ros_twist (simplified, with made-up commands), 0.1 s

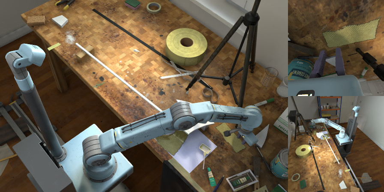R 649 -361 928, 0 0 -100, 21 98 0, 26. Base. Camera -214 -570 2299, 40 42 -82, 75 -66 3

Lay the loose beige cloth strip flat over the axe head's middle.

twist: {linear: {x: 0.015, y: -0.002, z: -0.170}, angular: {x: 0.00, y: 0.00, z: 0.00}}
gripper: {position: 0.026}
cmd_vel: {linear: {x: 0.000, y: 0.000}, angular: {z: 0.00}}
